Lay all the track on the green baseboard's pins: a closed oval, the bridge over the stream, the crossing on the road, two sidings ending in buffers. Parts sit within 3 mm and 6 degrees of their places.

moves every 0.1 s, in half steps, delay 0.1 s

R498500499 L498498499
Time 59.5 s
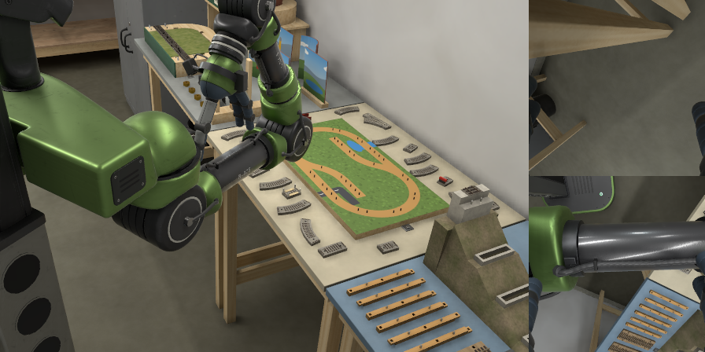C533 R483617460500600500552500585126t500425646i512574647m488574647e513639504 L448764623525588541454548425126t500575645i512426647m488426647e397701539

R500488503495500503500 L495500496504500498500
R507470511487500510500 L488502490508500496500
R517442524475500518500 L478504480513506493500
R528418538463500527500 L471504466519518489500
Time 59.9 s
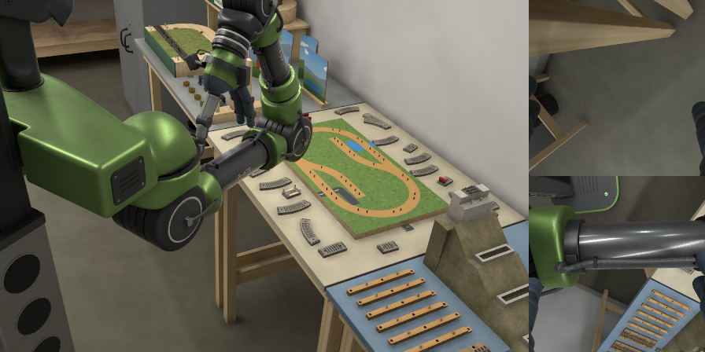C533 R484614461497600495552506585126t500425646i512574647m488574647e512639504 L447765622526586543455550426126t500575645i512426647m488426647e396703538

R529396541448500536500 L468500454522538492500
R521378532435498543500 L468496444524558499500
R495368506427494546500 L469492437522572505500
R467362481425488545500 L465490431520578511500
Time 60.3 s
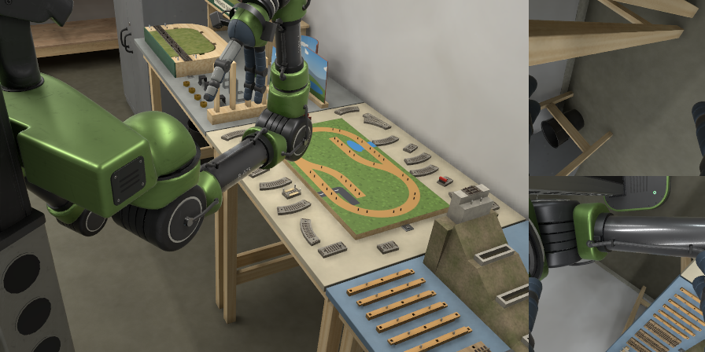C533 R488595467475590464546543577126t500425646i512574647m488574647e512638504 L442765614540579546441560446126t500575645i512426647m488426647e388714525

R444364468425480542500 L459488423519578515500
R433368469422472540500 L451488417519578518500
R439384490419468537500 L442488412517576521500
R450404514416468535500 L436486410517576524500
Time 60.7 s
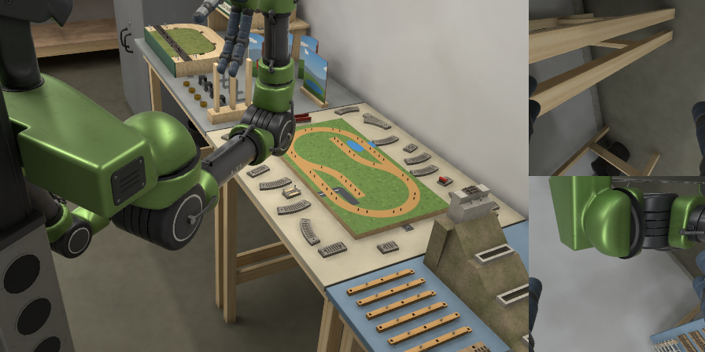C533 R479571462464556426522583552126t500425646i512574647m488574647e504639509 L435763601552579533420558487126t500575645i512426647m488426647e379721512

R462428541412468532500 L429482407514576527500
R468446562411470528500 L421480403513576531500
R467460579409470524500 L412476401512572536500
R463472591408470519500 L405474401510570539500
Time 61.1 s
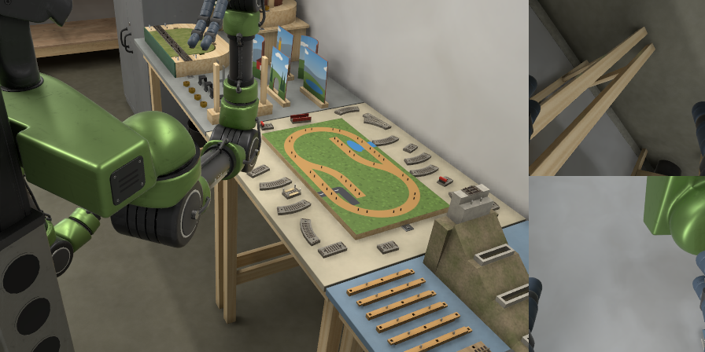C533 R473558468472512405500599512126t500425646i512574647m488574647e486655515 L424760587551584518415546525126t500575645i512426647m488426647e371725498

R454486602408468516500 L400470404509566540500
R446498608407468510500 L396466409507564542500
R437514614408468506500 L395460413505560542500
R427526616408470500500 L394456418503556544500
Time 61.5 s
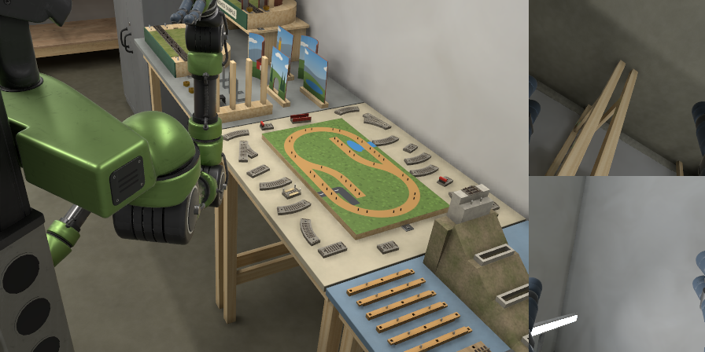C533 R465553488494451413494587451126t500425646i512574647m488574647e468677510 L404755568532595505426521564126t500575645i512426647m488426647e363726483

R420544618408470496500 L401454426502550542500
R416560617411472493500 L410456436501542537500
R421578614413480490500 L430464449501532531500
R430590610416488486500 L449472464500522523500
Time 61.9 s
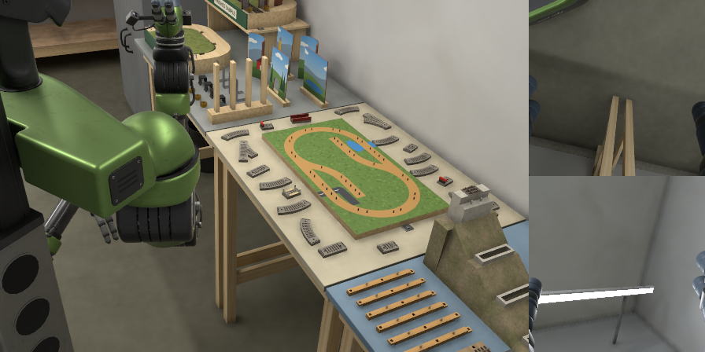C533 R453559507505416446507554416126t500425646i512574647m488574647e454697495 L389748556511599501443506582126t500575645i512426647m488426647e357725470

R437604604420502482500 L469482478499514514500
R447614598425516476500
R453622591431530465500 L495496496500502503500
R456628583437540454500
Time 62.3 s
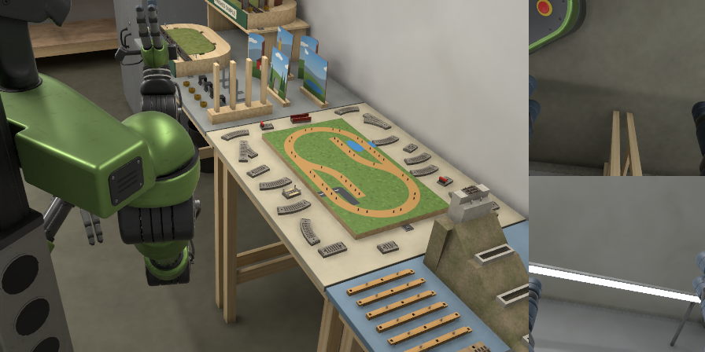C533 R441576528497400493511507401126t500425646i512574647m488574647e451711478 L381744552501600500452501588126t500575645i512426647m488426647e355724466

R460632576443546447500
R463638568447548442500
R470642560450544437500
R476646555452540436500
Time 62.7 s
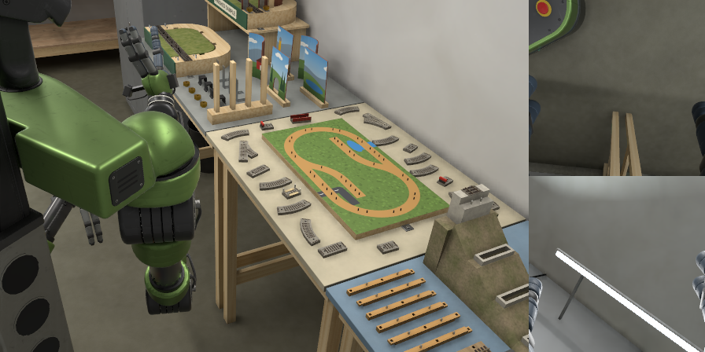C533 R433603544469412537477469408126t500425646i512574647m488574647e453719464 L381744552500600500452500588126t500575645i512426647m488426647e354724466

R484650549453536437500
R490652541455532438500
R498656532454526440500
R502656522454522440500
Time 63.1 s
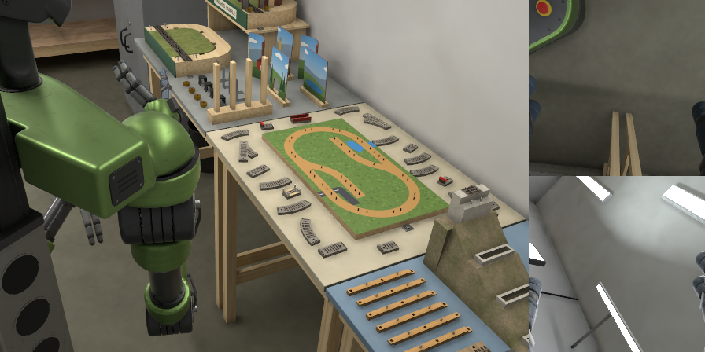C533 R429630554452443566445461426126t500425646i512574647m488574647e454723453 L381744552500600500452500588126t500575645i512426647m488426647e354724466

R511658512454520442500
R514658501454518442500
R522658489453514444500
R526656480451510446500
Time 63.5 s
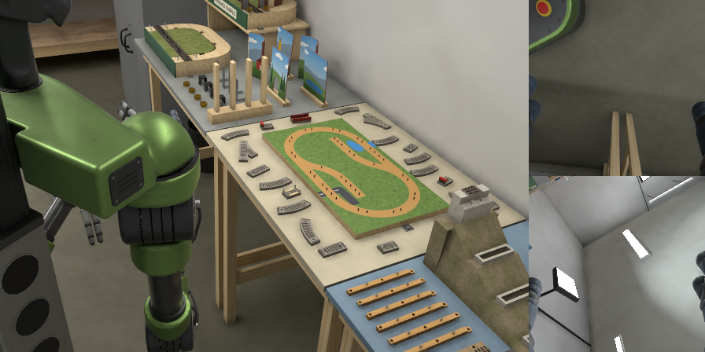C533 R431659557447482583424466445126t500425646i512574647m488574647e456725443 L381744552500600500452500588126t500575645i512426647m488426647e354724466

R531652468450508447500
R534650458450506447500
R538646446449504449500
R540640437449502452500
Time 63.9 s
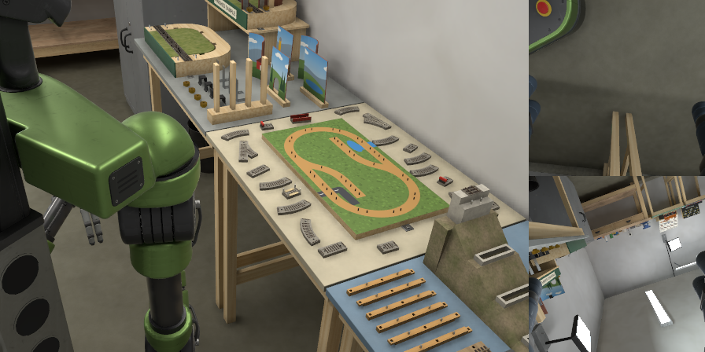C533 R437687551452524585412478457126t500425646i512574647m488574647e457726433 L381744552500600500452500588126t500575645i512426647m488426647e355724466

R546634427448500453500
R548628418447498455500
R550620409445496456500
R550614399444496458500
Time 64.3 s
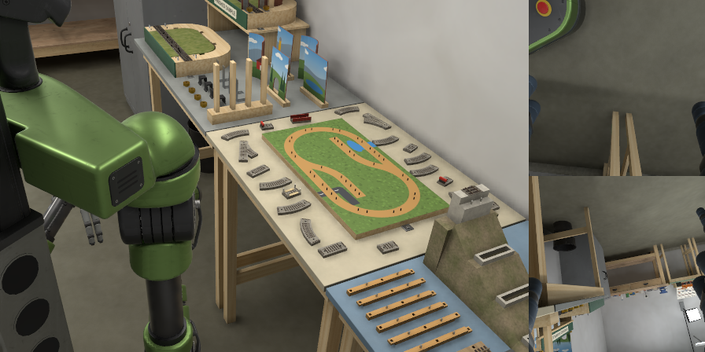C533 R445712538464561571408491461126t500425646i512574647m488574647e459726424 L381744552500600500452500588126t500575645i512426647m488426647e355724466

R552604390443494459500
R551596382442492461500
R552586375442490464500
R551578369439490467500
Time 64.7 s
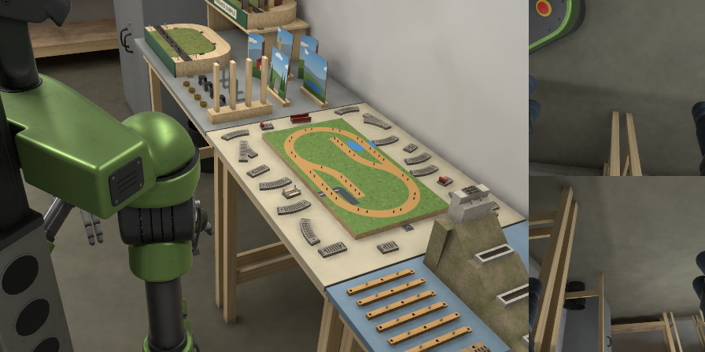C533 R455731518480587544409500459126t500425646i512574647m488574647e460726414 L381744552500600500452500588126t500575645i512426647m488426647e355724466

R549564372443492469500
R543548386447492473500
R533534408457492481500
R522522431467494487500
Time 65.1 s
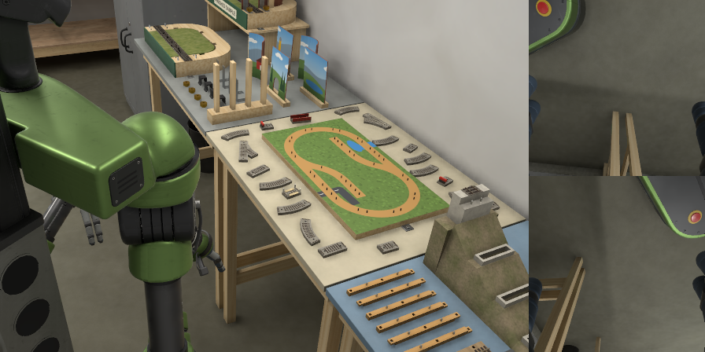C533 R462741499494599516411502455126t500425646i512574647m488574647e462724405 L381744552500600500452500588126t500575645i512426647m488426647e355724466

R514512454481498492500
R506504477491498495500
hold
hold
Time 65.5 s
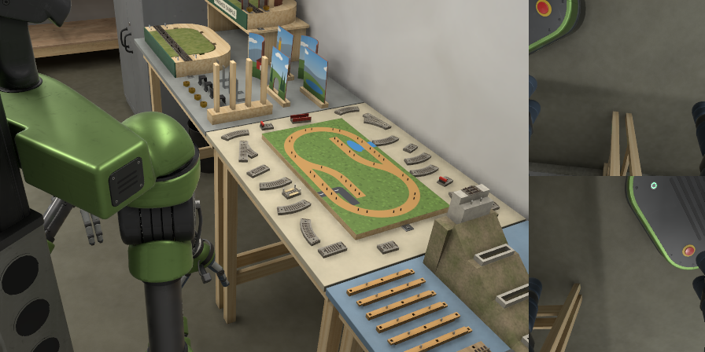C533 R466744488500600501412500452126t500425646i512574647m488574647e462723402 L381744552500600500452500588126t500575645i512426647m488426647e355724466

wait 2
R500496500 L501496498
R500490500e499490502 L501488498e500490500
R500480500e499482502 L500480500e500480500
R500472500e499470502 L498472499e500470500
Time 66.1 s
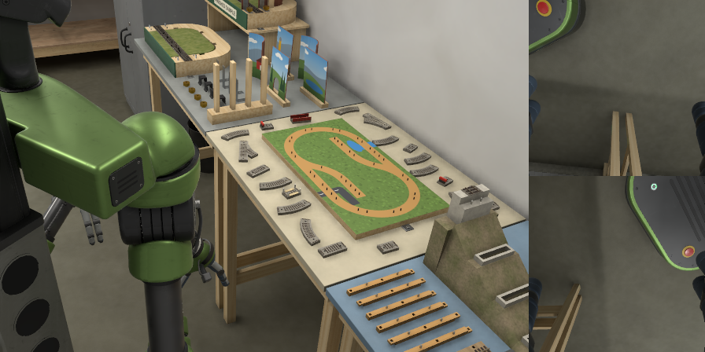C533 R466744488500600500412500452126t500425646i512574647m488574647e462723402 L381744552500600500452500588126t500575645i512426647m488426647e355724466

R500466500e500464500 L498466499e498464499
R500458500e500458500 L498458499e498456499
R498450499e499452502 L500450500e500452500
R498444499e499450504 L500444500e500450503
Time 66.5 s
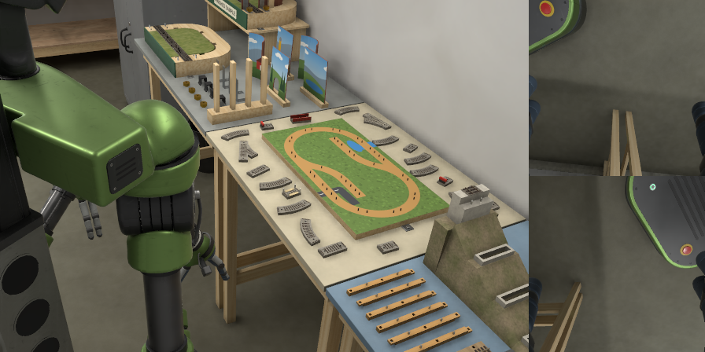C533 R466738489500600500412500452126t500425646i512574647m488574647e462717402 L381738552500600500452500588126t500575645i512426647m488426647e355718466

R500438497e499450507 L501438498e503450505
R501440498e498450506 L498438499e502450504
R501444498e499450504 L498444499e502450501
R500450500e499450502 L498450499e500450500
